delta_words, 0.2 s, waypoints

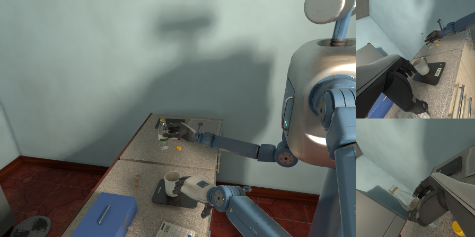R -102 784 1371, -99 5 -14, -14 -2 99, 49, tips 22 31 176, 29 101 178, 5 101 178, -18 99 172, -39 99 155. L 47 777 777, -20 94 29, 53 35 -77, 107, tips 21 -2 177, 30 -131 178, 6 -131 178, -18 -132 173, -39 -134 152. Camera 903, -1 45 89, 100 3 0

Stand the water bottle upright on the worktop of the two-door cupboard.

R left 1 down 5 near 1 tipaway 0 close 15t502525494i500487497m500492497r500497499l500500500 L right 0 close 1t500500500i500500500m500500500r500500500l500500501
